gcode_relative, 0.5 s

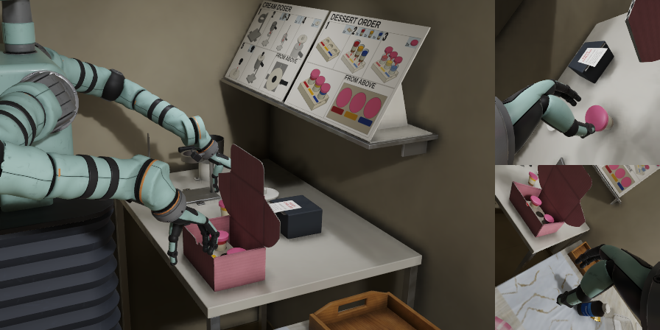R 223 -410 215, 0 0 -100, 97 23 0, 64, tips 12 1 105, 18 77 105, 3 77 105. L 544 139 102, 0 0 -100, -97 25 0, 48, tips 13 -9 104, 18 -70 105, 4 -69 105. Base. Camera -151 -1417 765, 41 85 -33, 90 -44 1

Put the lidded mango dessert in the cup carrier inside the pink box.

T1 G91 G1 X0.0 Y0.0 Z0.0 A0.0 B0.0 C0.0 S63.6
T2 G91 G1 X-1.5 Y-2.7 Z-13.4 A0.0 B0.0 C0.0 S57.2
T2 M100 (thumb) -0.1 5.4 -0.1
T2 M100 (index) 0.0 -4.3 0.7
T2 M100 (middle) 0.0 -4.1 -0.2
